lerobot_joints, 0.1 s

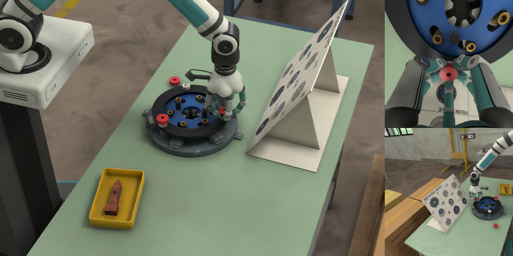R joints -14 39 100 0 41 -31, 595 137 889, 0 0 -100, 70 72 0, 27, tips 0 -22 146, 21 -6 146, 12 17 146, -13 18 146, -20 -8 146. Torso joints 698. Base. Camera 963 -1196 2108, -24 69 -68, 95 31 -2
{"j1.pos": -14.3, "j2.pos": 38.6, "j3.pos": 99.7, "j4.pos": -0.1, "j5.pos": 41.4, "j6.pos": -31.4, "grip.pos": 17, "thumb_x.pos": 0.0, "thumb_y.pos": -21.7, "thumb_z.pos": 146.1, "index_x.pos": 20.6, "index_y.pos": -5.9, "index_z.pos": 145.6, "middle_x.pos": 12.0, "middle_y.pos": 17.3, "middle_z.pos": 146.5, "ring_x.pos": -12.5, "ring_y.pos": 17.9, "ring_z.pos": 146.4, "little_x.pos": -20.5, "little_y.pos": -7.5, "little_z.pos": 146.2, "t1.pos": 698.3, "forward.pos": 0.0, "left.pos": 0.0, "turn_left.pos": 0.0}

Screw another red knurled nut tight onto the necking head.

{"j1.pos": -14.2, "j2.pos": 38.5, "j3.pos": 99.7, "j4.pos": 0.4, "j5.pos": 41.3, "j6.pos": -6.4, "grip.pos": 8, "thumb_x.pos": 0.0, "thumb_y.pos": -5.9, "thumb_z.pos": 137.7, "index_x.pos": 0.6, "index_y.pos": -0.1, "index_z.pos": 134.5, "middle_x.pos": -1.9, "middle_y.pos": -1.3, "middle_z.pos": 133.1, "ring_x.pos": -0.3, "ring_y.pos": -1.1, "ring_z.pos": 134.2, "little_x.pos": 0.5, "little_y.pos": 1.5, "little_z.pos": 133.2, "t1.pos": 698.4, "forward.pos": -0.1, "left.pos": 0.0, "turn_left.pos": 0.0}
